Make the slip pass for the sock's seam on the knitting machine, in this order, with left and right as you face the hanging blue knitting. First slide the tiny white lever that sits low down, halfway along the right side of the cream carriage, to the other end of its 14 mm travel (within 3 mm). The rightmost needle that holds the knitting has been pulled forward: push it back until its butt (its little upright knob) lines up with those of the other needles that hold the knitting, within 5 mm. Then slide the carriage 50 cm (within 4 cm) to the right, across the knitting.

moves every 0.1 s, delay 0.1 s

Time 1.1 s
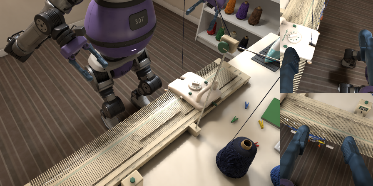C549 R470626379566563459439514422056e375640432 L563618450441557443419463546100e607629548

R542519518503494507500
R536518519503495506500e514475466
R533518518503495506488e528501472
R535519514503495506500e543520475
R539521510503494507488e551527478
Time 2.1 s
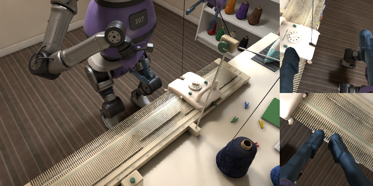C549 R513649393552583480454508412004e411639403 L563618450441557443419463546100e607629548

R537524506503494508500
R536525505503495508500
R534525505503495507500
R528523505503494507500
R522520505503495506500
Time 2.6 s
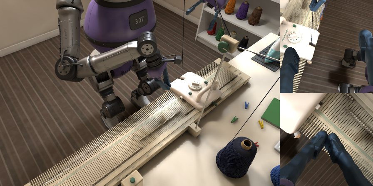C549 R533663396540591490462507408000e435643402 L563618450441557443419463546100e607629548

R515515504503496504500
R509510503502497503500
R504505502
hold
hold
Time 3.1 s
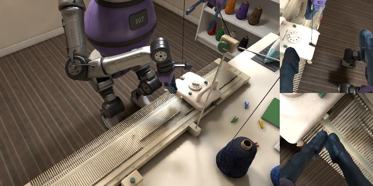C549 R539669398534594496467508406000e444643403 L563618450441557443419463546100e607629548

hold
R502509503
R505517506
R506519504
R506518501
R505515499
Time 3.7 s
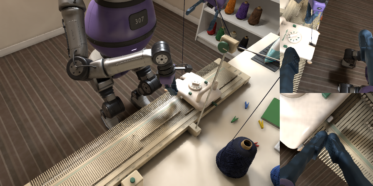C549 R541675399534594496467508406000e445645405 L563618450441557443419463546100e607629548

R504511498
R504506497
R504503495
R505501493
R506500492
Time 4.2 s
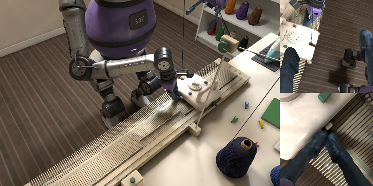C549 R543680398534594496467508406000e446646406 L563618450441557443419463546100e607629548

R506499493
R505499495
R503500497
R501499498
R498496499
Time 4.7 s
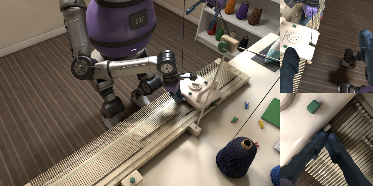C549 R546680395534594496467508406000e449644406 L563618450441557443419463546100e607629548

R494491498499500500500
R490487497498496501500
R488485493496492502500
R483484487494489504500e491491491
R477484482493486505514
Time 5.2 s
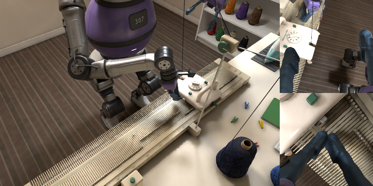C549 R542675393533594494473504404000e446642403 L563618450441557443419463546100e607629548

R473485477493485505508
R470488474493485505514
R470491473493485505500
R470493471492485504516
R469495471492485504500
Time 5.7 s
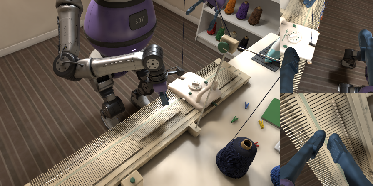C549 R527667380527596489501488401007e435634397 L563618450441557443419463546100e607629548

R469497471493485505509
R470499470493485505500
R470500470492485505508
R469502471492485505500
R470504472493485505505
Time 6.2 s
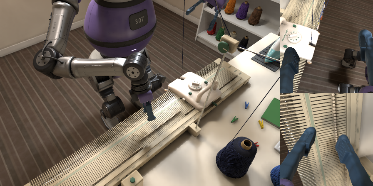C549 R510666363523596482531475408039e421627394 L563618450441557443419463546100e607629548

R474507475493485504500
R478507479492486504500
R483507485493489504500
R489506490496492503500
R495504495498495501500
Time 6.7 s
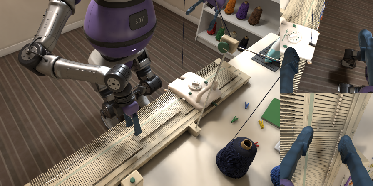C549 R497669350522594474556467424044e411623394 L563618450441557443419463546100e607629548

R498502499
hold
hold
R505506500
R509512500
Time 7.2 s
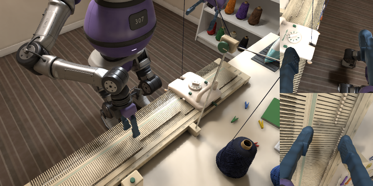C549 R496670349522594474560466428044e409623395 L563618450441557443419463546100e607629548

R507515499
R504514497
R504510495
R506505494
R508501491
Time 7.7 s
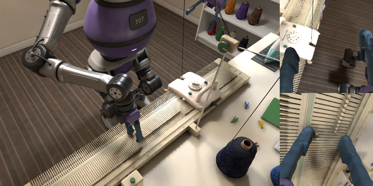C549 R499677348522594474560466427044e413626395 L563618450441557443419463546100e607629548

R508500489
R509500489
R509500489
R507499491
R505499494
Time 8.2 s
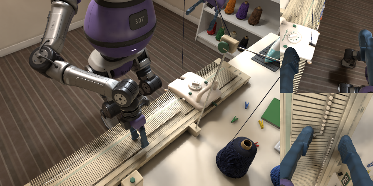C549 R504678342522594474560466427044e420626393 L563618450441557443419463546100e607629548

hold
hold
R499496502
R498491504
R501485507501499499500e496499500
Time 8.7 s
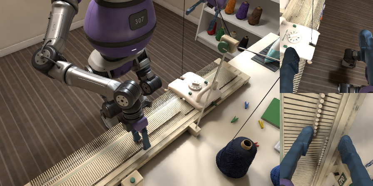C549 R505677341522594474560466427044e422626393 L563618450441557443419463546100e607629548

R506482511503499497500
R514479518505498495500
R521475523506497493500
R528475528506497493500
R534477531505497493500
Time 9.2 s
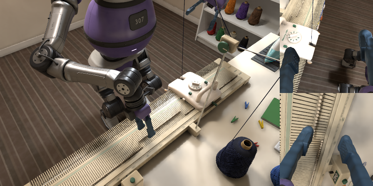C549 R510666349530593481559466427044e421625393 L563618450441557443419463546100e607629548

R539480533506496493500
R540484533506496493500
R541487533506497493500
R541489532506497493497
R542492531506497493500
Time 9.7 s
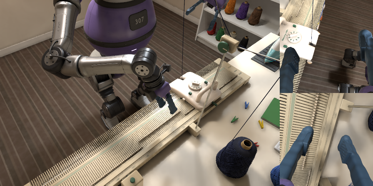C549 R533655369544590494559466427044e436626392 L563618450441557443419463546100e607629548

R543495531505497492500e530510507
R544498531505496492500
R543502530506496493500
R539505525506497493500
R533507520505497493500
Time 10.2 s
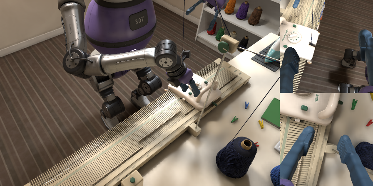C549 R555653385554584506560466427041e449630396 L563618450441557443419463546100e607629548

R524508514504497494500
R516508509503498495500
R508505504
hold
R500500500
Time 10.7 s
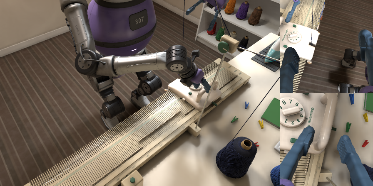C549 R567657392561578514560466428041e456633400 L563618450441557443419463546100e607629548

hold
hold
hold
hold
hold
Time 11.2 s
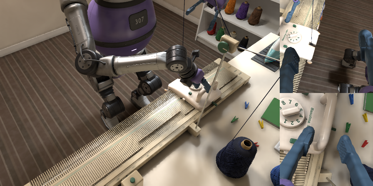C549 R567657392561578514560466427041e456633400 L563618450441557443419463546100e607629548

hold
hold
R506507502
R511514503
R512515503
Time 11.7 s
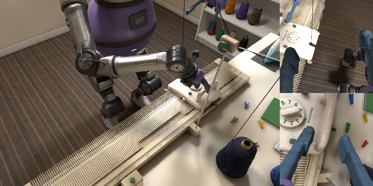C549 R568658393561578514560466427041e457634401 L563618450441557443419463546100e607629548

R510513501500500500493
R507509501
R504505501
hold
hold
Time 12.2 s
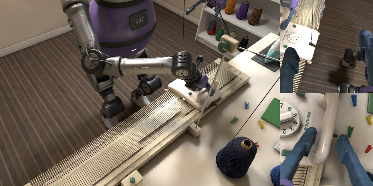C549 R572664394561578514560466427034e461635403 L563618450441557443419463546100e607629548

R500500500500500500466
hold
hold
hold
R500499498
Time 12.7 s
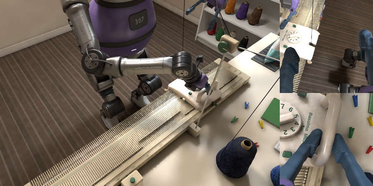C549 R572665394561578515560466428016e461635403 L563618450441557443419463546100e607629548

R496499494499501500500
R489499489
R480499482498501501500
R474499477497502502500
R467499471497502503500e476499492
R460499466497503504500
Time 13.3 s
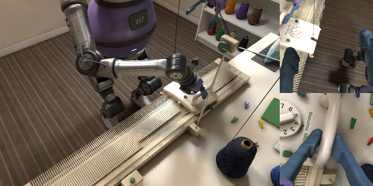C549 R565665388560579512560466428015e455635400 L563618450441557443419463546100e607629548

R457499464497503504500
R457500464497503504500
R458500464496503504500
R458500464496503505500
R457500463496502505500
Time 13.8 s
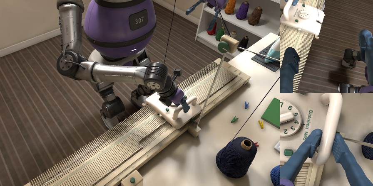C549 R543665370555584506560466427015e439632396 L563618450441557443419463546100e607629548

R457500463497502504500
R457500463497503504500
R457500463496503504500
R457500463496503504500e480494499
R457501463496503504500
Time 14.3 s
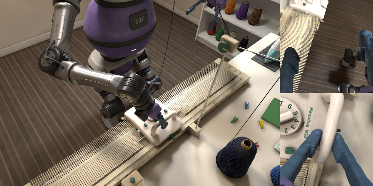C549 R521665352548588499560466428015e426627393 L563618450441557443419463546100e607629548

R457501463496503505500
R457501463496503505500
R457501463497503504500
R457501464497503504500
R457501463496503504500
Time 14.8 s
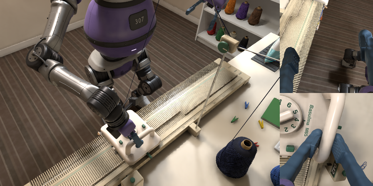C549 R498665333542591492560466428015e418623392 L563618450441557443419463546100e607629548

R458501464496503504500
R463501468497503504500
R470501474497502503500
R478501480497502502500
R484501486498502502529
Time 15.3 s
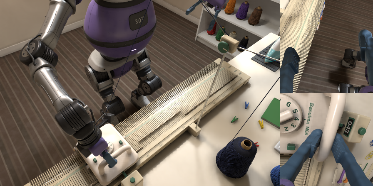C549 R479665317536592486560466428015e415618391 L563618450441557443419463546100e607629548

R491501492
R497501496
hold
R500498500
R497492501
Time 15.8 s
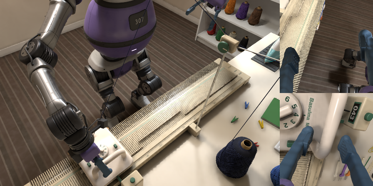C549 R474665313534593484559466427044e415618391 L563618450441557443419463546100e607629548

R493483503500500500516
R489473506
R486468509500500500536
R483466512
R482467514500499500527
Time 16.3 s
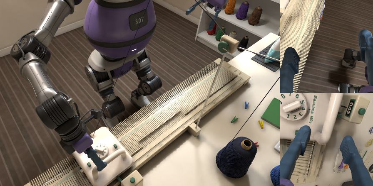C549 R469652316534593484559466427076e406613392 L563618450441557443419463546100e607629548

R484474513
R488483510501500500500
R494492505
hold
R500500500
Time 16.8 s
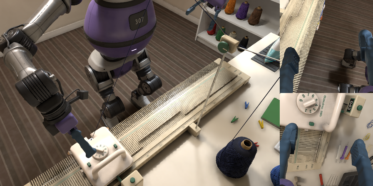C549 R462642321534593484560466427090e399609394 L563618450441557443419463546100e607629548

hold
hold
hold
hold
hold
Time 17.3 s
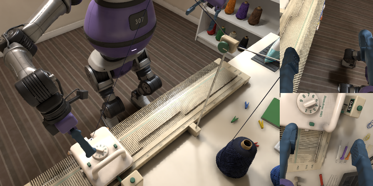C549 R462642321534593484560466427090e399609394 L563618450441557443419463546100e607629548

hold
hold
hold
hold
hold
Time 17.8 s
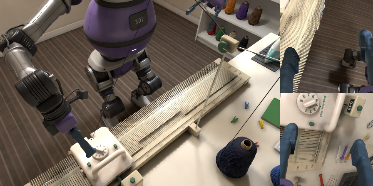C549 R462642321534593484560466427090e399609394 L563618450441557443419463546100e607629548

done
